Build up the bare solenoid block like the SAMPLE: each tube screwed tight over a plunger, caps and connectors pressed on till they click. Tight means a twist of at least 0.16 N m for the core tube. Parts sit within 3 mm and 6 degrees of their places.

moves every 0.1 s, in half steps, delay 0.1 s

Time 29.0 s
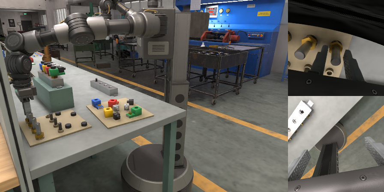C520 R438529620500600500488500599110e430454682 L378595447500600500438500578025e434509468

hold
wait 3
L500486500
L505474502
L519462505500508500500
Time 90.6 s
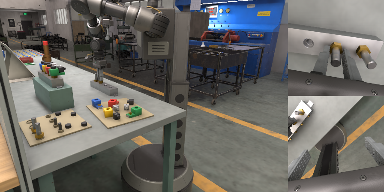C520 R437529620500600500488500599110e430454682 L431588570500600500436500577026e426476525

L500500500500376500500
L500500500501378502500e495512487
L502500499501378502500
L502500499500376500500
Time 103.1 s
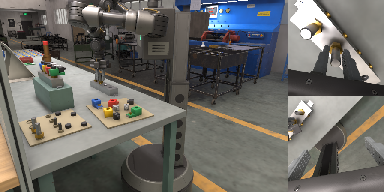C520 R438529620500600500488500599110e430454682 L431589570500600500599500484026e422494516

L500500500500376500500
L500498500500376500500e500492500
L500498500502384499500
L499500498500424500500
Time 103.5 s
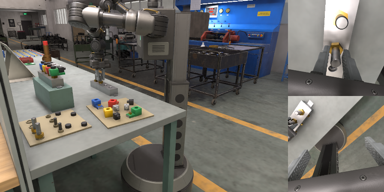C520 R438529621500600500488500599110e431454682 L431589570499600500571500570026e422494515

L500502500500466500500
hold
hold
hold
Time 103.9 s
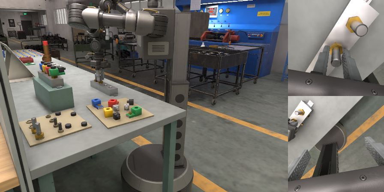C520 R438529620500600500488500599110e431454682 L431589570499600500552500586026e422495515

L502500499500548500474
L501500497500594500500
L499500498500620500500e503482507
L500500500500622500500
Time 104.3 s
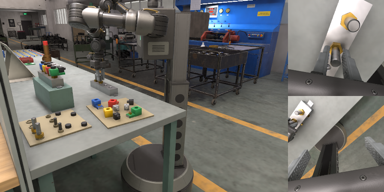C520 R438529620500600500488500599110e431454682 L431589570499600500574500567019e422494515

L500500500498624501500
L500500500498622501500e503478514
L500500500500622500500
L501500502498624501500
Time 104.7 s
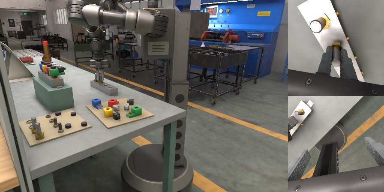C520 R438529620500600500488500599110e430454682 L431589570500600500600500491016e423491516

L501500502498624501500
L501500502500622500500e505478513
L500500500500624500500
L502500499500622500500
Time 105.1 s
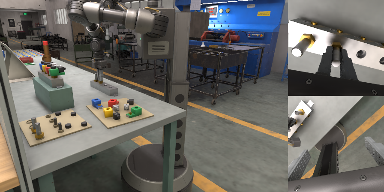C520 R438529620500600500488500599110e430454682 L431589570500600500559500420016e423487518

L502500499500624500500
L502500499500624500500e506478515
L502500499501624502500
L502500499501622502500
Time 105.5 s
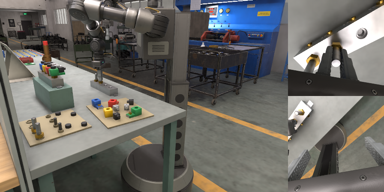C520 R437529620500600500488500599110e430454682 L431589570500600500480500402016e424483520

L502500499501622502500
L502500499501622502500e507480519
L502500499501624502500
L502500499500624500500
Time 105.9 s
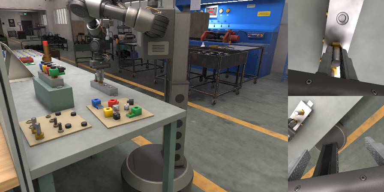C520 R437529620500600500488500599110e430454682 L431589570500600500414500448016e425479523

L500500500500624500500
L500500500500622500500e500498500
L500500500500624500500
L500500500500624500500
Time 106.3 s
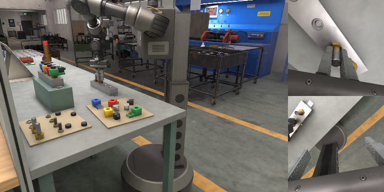C520 R438529620500600500488500599110e430454682 L431589570500600500404500529016e426477525

L500500500500624500500e499504496
L500500500500622500500
L500500500500622500500
L500500500500616500500
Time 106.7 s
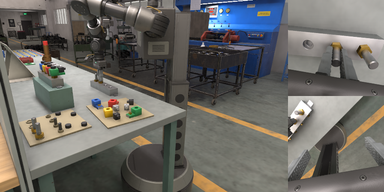C520 R438529620500600500488500599110e430454682 L431589570500600500457500590016e426477525

L500500500500578500500
L500500500500534500500
hold
hold
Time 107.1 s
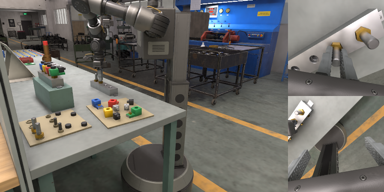C520 R438529620500600500488500599110e430454682 L431589570500600500511500599016e427475526

L500500500500500500500
L500500500500476500510
L500500500500430500500
L500500500500394500500
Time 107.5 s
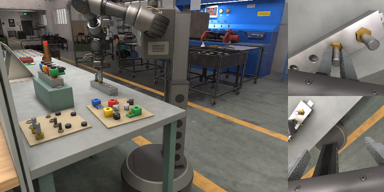C520 R438529620500600500488500599110e430454682 L431589570500600500500500600016e427476526

L500500500500380500500
L500500500500378500500e494514485
L500498500500378500500
L502500499500378500500
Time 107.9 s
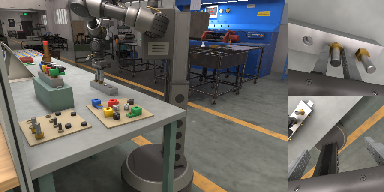C520 R438529620500600500488500599110e430454682 L431589570500600500428500569026e425479523

L503500501500378500500
L500500500500376500500
L500500500501374502500e495514487
L499500498501376502500
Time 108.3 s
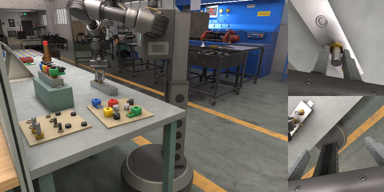C520 R438529620500600500488500599110e431454682 L431589570500600500401500483026e424484520

L500500500500376500500
L500500500500378500500
L500500500500378500500e496514491
L502500499500376500500
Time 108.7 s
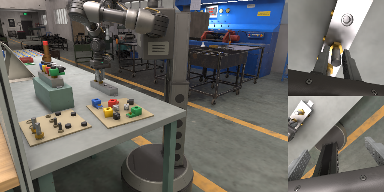C520 R438529620500600500488500599110e430454682 L431589570500600500438500422026e423487519

L502500499500376500500
L500500500500378500500
L500500500500376500500
L500500500500376500500e497514493
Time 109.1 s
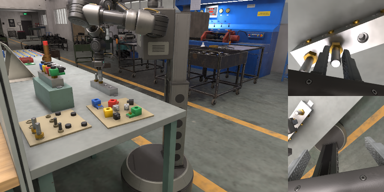C520 R438529620500600500488500599110e431454682 L431589570500600500517500401026e423491517

L500500500500378500500
L500500500500376500500
L500500500500376500500
L500500500500378500500e500494500
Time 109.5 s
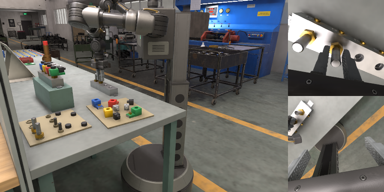C520 R438529620500600500488500599110e430454682 L431589570500600500590500456026e422495515

L500502500500378500500e501488508
L500500500500376500500
L503500501500376500500
L502500499500376500500e499512496
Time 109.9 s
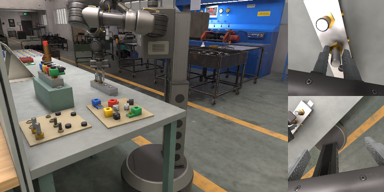C520 R438529621500600500488500599110e430454682 L431589570500600500593500537026e422495515

L500500500500378500500e501490502
L500498500500402500500
L500500500500446500500e501490502
L500498500502482499500
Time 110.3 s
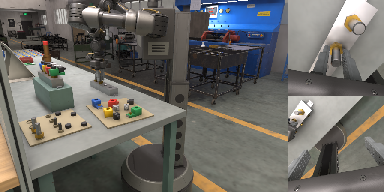C520 R438529620500600500488500599110e430454682 L431589570500600500554500584026e422495516

hold
L499500498500500500474
hold
hold
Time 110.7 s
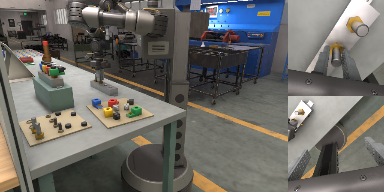C520 R438529620500600500488500599110e430454682 L431589570500600500551500586016e422494516

hold
hold
hold
L500500500500546500500
L500500500500592500500
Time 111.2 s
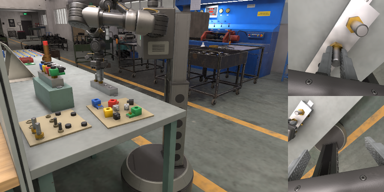C520 R438529620500600500488500599110e430454682 L431589570500600500551500586016e422494516

L500500500500618500500e503480507
L500500500500620500500
L500500500500620500500
L500500500500620500500
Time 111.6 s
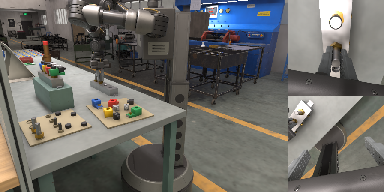C520 R438529620500600500488500599110e430454682 L431589570500600500594500533016e423491517

L500500500500622500500e504476509
L500500500500620500500
L500500500500620500500
L500500500500620500500
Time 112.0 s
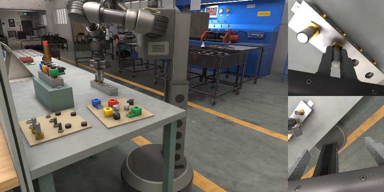C520 R438529620500600500488500599110e430454682 L431589570500600500589500454016e423487518

L500500500501622502500e505480513
L500500500501622502500
L500500500500622500500
L500500500500622500500
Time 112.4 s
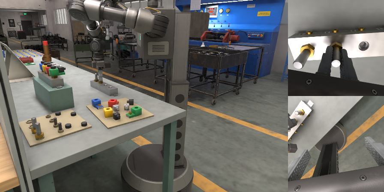C520 R438529620500600500488500599110e430454682 L431589570500600500517500401016e424483521

L500500500501620502500e507480517
L500500500501620502500
L500500500500622500500
L500500500500622500500
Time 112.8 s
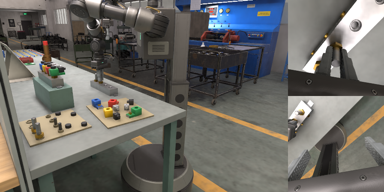C520 R438529620500600500488500599110e430454682 L431589570500600500440500420016e425479523

L500500500500622500500e508478514
L500500500500620500500
L500500500500622500500e500498500
L500500500500622500500
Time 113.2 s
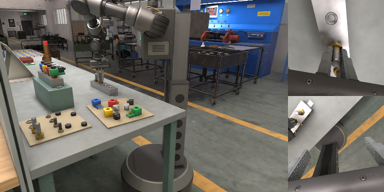C520 R438529620500600500488500599110e430454682 L431589570500600500400500490016e426477525

L500500500500622500500
L500500500500620500500e499506496
L500500500500620500500
L500500500500620500500
